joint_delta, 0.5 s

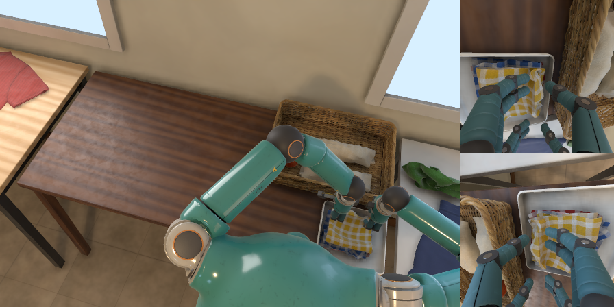R joints 47 71 -45 126 60 -82 -117, 415 -261 851, 26 2 -97, -97 1 -26, 24, tips 0 -21 145, 12 20 147, -12 20 146. L joints 131 1 -121 82 -71 41 96, 417 -151 853, 26 -3 -97, 97 -3 26, 24, tips 0 21 146, 12 -20 147, -12 -20 147. Torso joints 469. Base. Camera -293 60 2050, 57 14 -81, 25 -97 2

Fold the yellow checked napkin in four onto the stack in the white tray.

R539522528511588456497501t500500500i500500500m500500500 L516543548512547551446499t500500500i500500500m500500500 B500500500
